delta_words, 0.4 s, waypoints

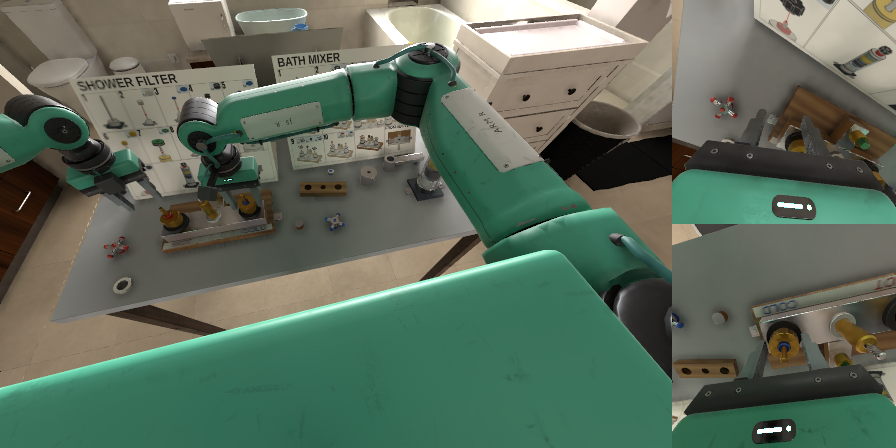R -221 443 341, 0 100 0, -98 0 -18, 50. L -468 432 338, 0 100 1, 86 -1 51, 52. Base. Camera 527, 0 85 53, 100 0 0

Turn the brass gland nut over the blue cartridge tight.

R right 0 ccw 48 L right 0 tipnear 1 B500500500
